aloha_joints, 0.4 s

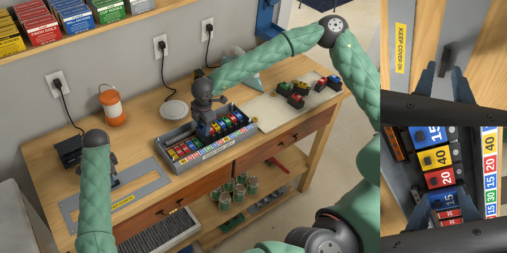R joints 121 9 -113 96 -60 72 -12, 699 172 77, 0 0 -100, -100 4 0, 41. L joints 126 73 -122 100 -80 91 -68, 714 587 54, 0 0 -100, 100 -4 0, 28. Torso joints 512. Base. Camera -67 719 1066, 59 -37 -72, -56 -83 -3
[2.206, 1.277, -2.138, 1.743, -1.398, 1.580, -1.190, 0.25, 2.113, 0.156, -1.966, 1.673, -1.045, 1.251, -0.210, 0.37, 0.512, 0.000, 0.000, 0.000]

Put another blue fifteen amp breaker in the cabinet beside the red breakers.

[2.206, 1.277, -2.138, 1.743, -1.398, 1.580, -1.190, 0.25, 2.112, 0.157, -1.967, 1.675, -1.047, 1.250, -0.209, 0.29, 0.512, 0.000, 0.000, 0.000]
